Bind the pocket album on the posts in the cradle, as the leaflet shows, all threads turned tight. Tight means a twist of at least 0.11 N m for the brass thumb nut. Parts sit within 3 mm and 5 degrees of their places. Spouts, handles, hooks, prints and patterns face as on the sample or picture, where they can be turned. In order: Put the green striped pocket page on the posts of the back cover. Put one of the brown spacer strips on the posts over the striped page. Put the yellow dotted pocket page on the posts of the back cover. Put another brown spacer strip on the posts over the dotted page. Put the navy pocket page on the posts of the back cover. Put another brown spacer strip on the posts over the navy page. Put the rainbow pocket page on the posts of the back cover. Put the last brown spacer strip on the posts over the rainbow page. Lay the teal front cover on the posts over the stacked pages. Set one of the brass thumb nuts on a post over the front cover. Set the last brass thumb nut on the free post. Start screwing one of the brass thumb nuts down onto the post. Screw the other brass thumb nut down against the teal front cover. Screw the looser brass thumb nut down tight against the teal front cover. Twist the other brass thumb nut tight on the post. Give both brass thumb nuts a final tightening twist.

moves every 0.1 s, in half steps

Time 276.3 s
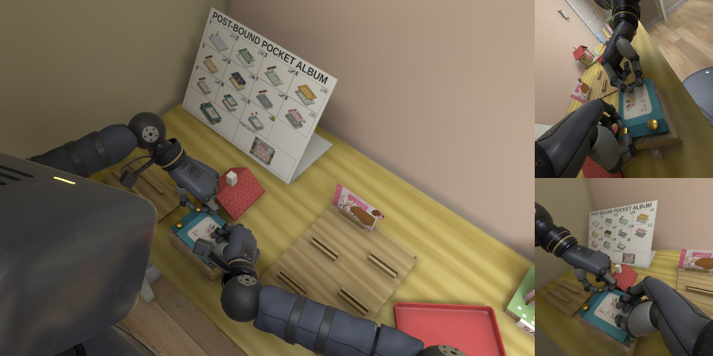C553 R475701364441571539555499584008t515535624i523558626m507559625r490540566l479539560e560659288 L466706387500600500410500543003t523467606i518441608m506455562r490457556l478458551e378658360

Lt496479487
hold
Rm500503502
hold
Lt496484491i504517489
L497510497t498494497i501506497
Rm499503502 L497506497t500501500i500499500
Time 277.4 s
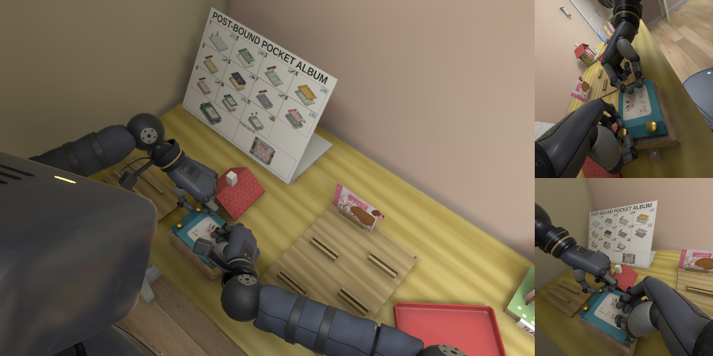C553 R475700364441571539555499584008t515535624i523558626m506558625r490540566l479539560e560659288 L465706387500600499407500536009t524471606i518438608m506455562r490457556l478458551e376658359

L500500500500428500500t495502500i499495500m500502507r500501504l501503503e463512462
L500500500500426500500m500502508r500502507l500501504
L501500502500426500500t497500500m500500506l500501503
L501500502502430499500t498500500m500500505r500500504l500500502
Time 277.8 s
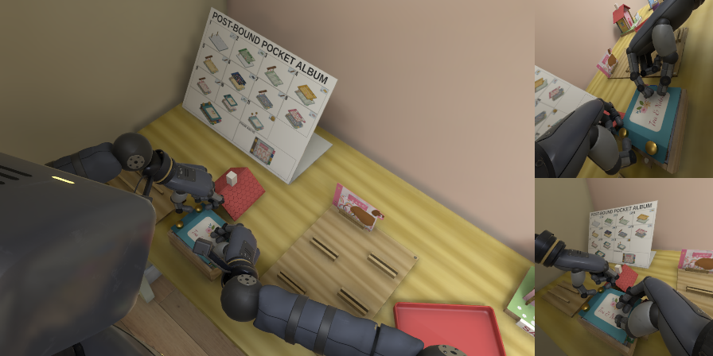C553 R475700364441571539555499584008t515535624i523558626m506558625r490540566l479539560e560659288 L465706387500600499402500482012t519473606i517433608m506457571r490459562l478460555e369661351

Rm500504502 L500500500502456499500r500500502l500500502
L501500502500484500500m500500502r500500502
Ll500500502
hold
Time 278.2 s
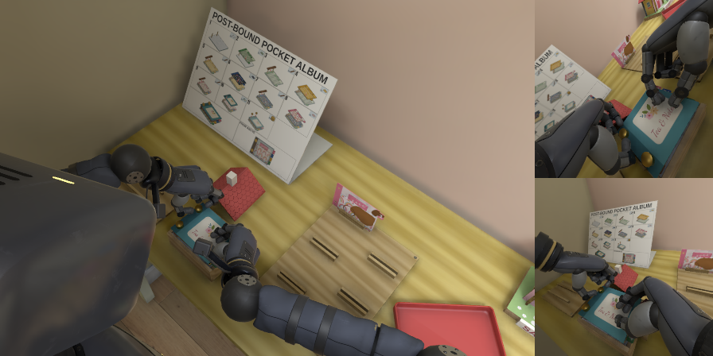C553 R475700364441571539555499584008t515535624i523558626m506558625r490540566l479539560e560659288 L465706387500600500407500463013t518473606i517433608m506457574r490459565l478460557e369663348

Lr500501501l501500502
Rm500504502
Lt500495500i501505500
L497502499
L497504499i501505500
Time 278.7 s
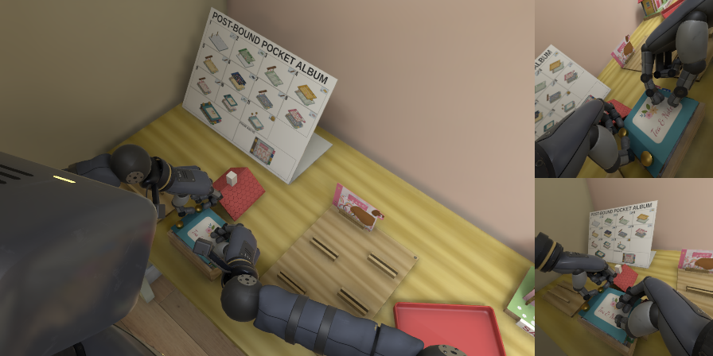C553 R475700364441571539555499584008t515535624i523558626m506558625r490540566l479539560e560659288 L465706387500600500407500463007t518469606i518437608m506457574r490460566l479461559e369663348

L499504498i500505500
L500506500500504500500t500499500i500505500
L500510500500512500500t500499500i499500500
L500514500501528502500t501498498i501504498
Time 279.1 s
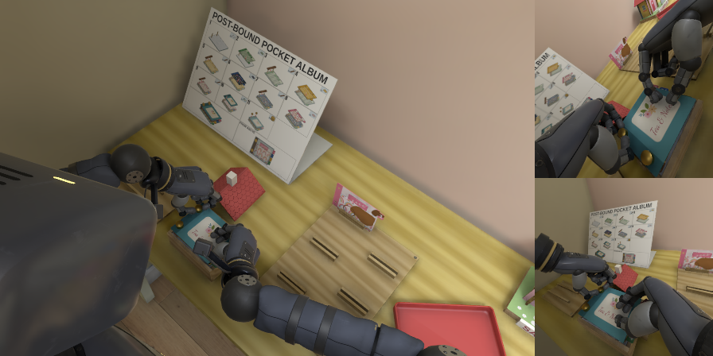C553 R475700364441571539555499584008t515535624i523558626m506559625r490540566l479539560e560659288 L465706387500600500405501469005t518468606i518439607m506457574r490460566l479461559e369663349

Rm500503501 L500514500501550502500t501489494i502511494m500500497r500499498l500500498
L500512500498564501500t502482490i504518490r500500497
L498512501498568501500t501480489i504519489m500500497l501500497
L499512498499568503500t499479488i504520488m500500497r500500497e532496529
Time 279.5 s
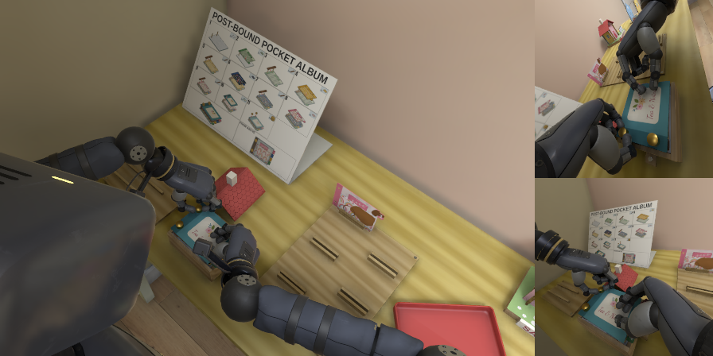C553 R475701364441571539555499584008t515535624i523558626m506559625r490540566l479539560e560659288 L465706387501600501401500514003t523467606i518440607m506457571r490460563l479461557e371658356

L499512496499570503500m500500497r500500497l501499498
Rm500503502 L499512496498570501500i504521488m500500497l500500498
L499512498498570501500m500500497r500500497l500500498
Rm500502502 L500512500501554502500
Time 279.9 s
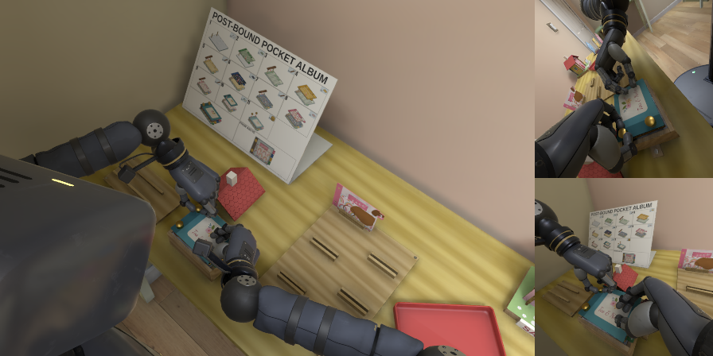C553 R475701364441571539555499584008t515535624i523558626m507559625r490540566l479539560e560659288 L465706387501600500416500555002t525466606i518441607m507457568r490460560l479460554e380657362

L498512501501528502500t494480487i504520487m500500497r500499497l500499498
hold
hold
L496510501t498485492i503516490m500499499l500500499
L498506501t498495497i501506497m500499500l500501500
